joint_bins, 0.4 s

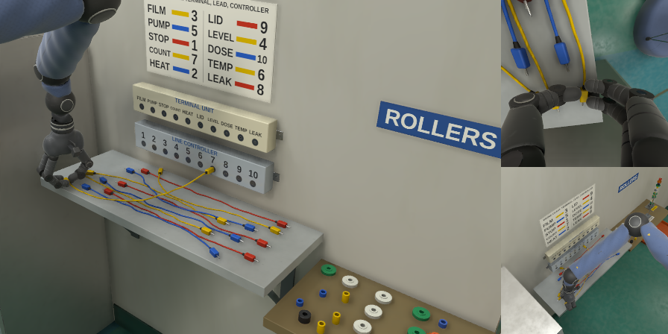R joints 100 4 -124 94 -48 7 6, 725 153 7, 1 13 -99, -99 10 0, 5, tips 0 -16 158, 15 9 159, -15 14 159. Torso joints 729. Base. Camera 162 -1105 697, 66 61 -43, 70 -72 5

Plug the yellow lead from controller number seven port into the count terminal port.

133 130 131 131 125 131 129 0 128 128 128 128 128 128 128 128 128 128 128 128 128
